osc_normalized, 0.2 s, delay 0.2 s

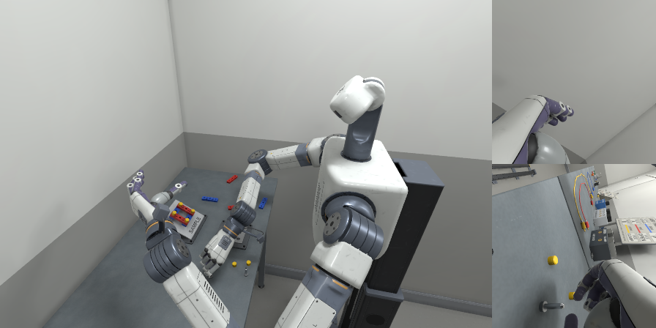R 466 127 44, 57 13 -81, -3 99 14, 9, tips 17 30 106, 18 64 108, 6 44 74, -10 41 66, -21 39 59. L 542 188 426, 3 -99 13, -99 -5 -14, 96, tips 15 12 123, 21 -106 124, 4 -106 125, -13 -107 122, -28 -104 102. Camera 204 693 784, 19 -86 -48, -97 -22 0

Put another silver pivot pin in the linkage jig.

[-0.007, 0.014, -0.044, 0.000, 0.000, 0.000, 0.80, 0.000, 0.000, 0.000, 0.000, 0.000, 0.000, 0.000, 0.000, 0.000, 0.000, 0.000, 0.000, 0.000, 0.000, 0.000, 0.000, 0.000, 0.000, 0.000, 0.000, 0.000, -1.00, 0.000, 0.000, 0.000, 0.000, 0.000, 0.000, 0.000, 0.000, 0.000, 0.000, 0.000, 0.000, 0.000, 0.000, 0.000]
